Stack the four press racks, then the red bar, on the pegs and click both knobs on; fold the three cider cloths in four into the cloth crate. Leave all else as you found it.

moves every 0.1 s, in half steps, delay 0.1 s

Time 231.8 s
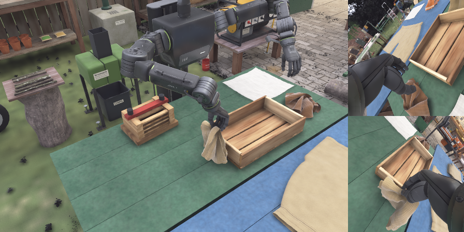C537 R533679459480597487581524554000t515540601i519551606m505546604r489543602l477544592e462619486 L622666537500600500480500598044t512489605i517433605m503433606r489432602l477430592e629617634

R548522536496500504500
R548522536496500504500
R546522534496500504500
R543524532496500504500
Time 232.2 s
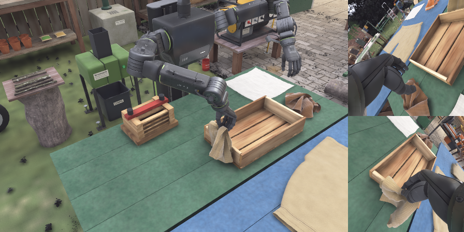C537 R541683465477596484580528553000t515540601i519551606m505546604r489543602l477544592e469619486 L622666537500600500480500598044t512489605i517433605m503433606r489432602l477430592e629617634

R537526528498500504500
R535526526498500504500
R535528526498500504500
R533528524
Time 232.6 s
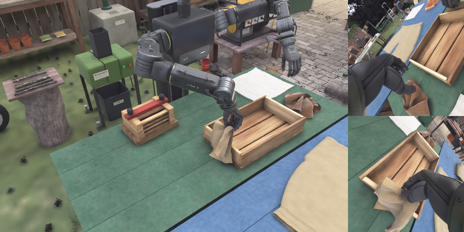C537 R548688469474595483579531553000t515540601i519551606m505546604r489543602l477544592e475621486 L622666537500600500480500598044t512489605i517433605m503433606r489432602l477430592e629617634

R529526521496500502500
R523522519496500502500
R517518515498500502500
R512514511
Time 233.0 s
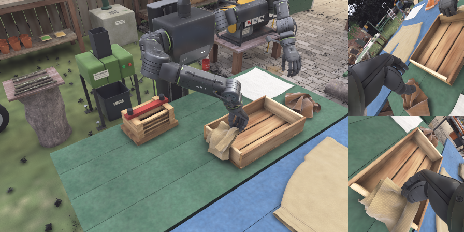C537 R553692473472594481579534552000t515540601i519551606m505546604r489543602l477544592e481622486 L622666537500600500480500598044t512489605i517433605m503433606r489432602l477430592e629617634

hold
R502502504
hold
hold
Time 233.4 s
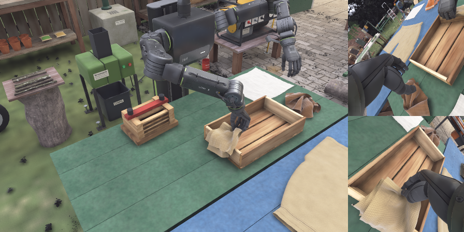C537 R555694474472594481578534552000t515540601i519551606m505546604r489543602l477544592e482623486 L622666537500600500480500598044t512489605i517433605m503433606r489432602l477430592e629617634

hold
R498498500
hold
hold
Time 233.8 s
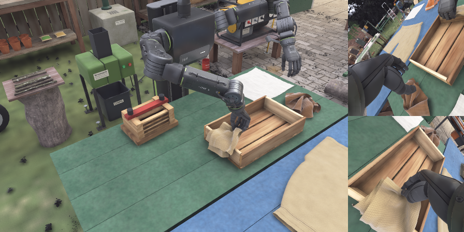C537 R555694474472594481578534552000t515540601i519551606m505546604r489543602l477544592e482623486 L622666537500600500480500598044t512489605i517433605m503433606r489432602l477430592e629617634

R504504504
R510510508498500502500
R517518515
R523524517498500502500
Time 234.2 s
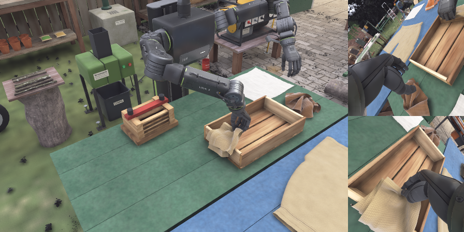C537 R556695474471594481578534552000t515540601i519551606m505546604r489543602l477544592e484624487 L622666537500600500480500598044t512489605i517433605m503433606r489432602l477430592e629617634

R525528519498500502500e536508508
R525528519498500502500
R525526519498500502500
R525524519498500502500
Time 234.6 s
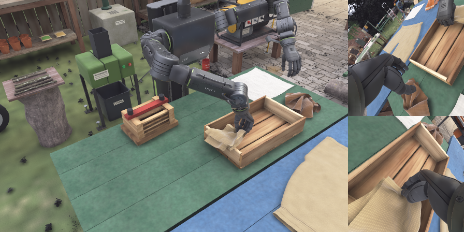C537 R560700477470593480578536551000t515540601i519551606m505546604r489543602l477544592e490625488 L623666537500600500480500598044t512489605i517433605m503433606r489432602l477430592e629617634

R525524519498500502500
R525524519498500502500
R525524519498500502500
R525524519498500502500
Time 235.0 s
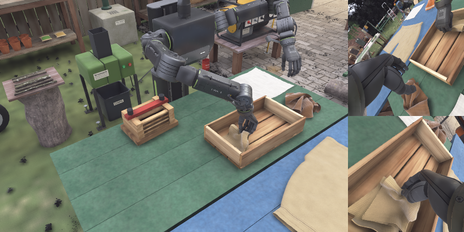C537 R565704481468593479577538551000t515540601i519551606m505546604r489543602l477544592e495628489 L623666537500600500480500598044t512489605i517433605m503433606r489432602l477430592e629617634

R523522517498500502500
R523520519498500504500
R525516519
R525514519498500502500
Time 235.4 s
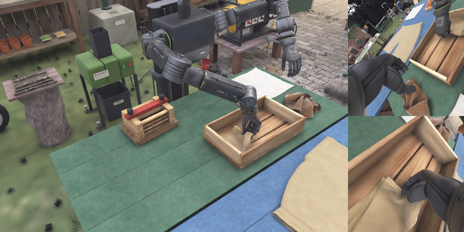C537 R570708483467592478576540551000t515540601i519551606m505546604r489543602l477544592e501630491 L623666537500600500480500598044t512489605i517433605m503433606r489432602l477430592e629617634

R527512521
R527510521498500502500
R525506519
R523504517
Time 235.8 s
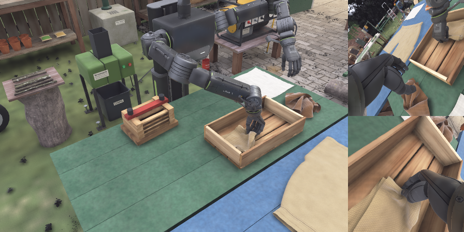C537 R575711487465591477576542550000t515540601i519551606m505546604r489543602l477544592e506632494 L623666537500600500480500598044t512489605i517433605m503433606r489432602l477430592e629617634

R517502513
R512502511
hold
Ri497467481
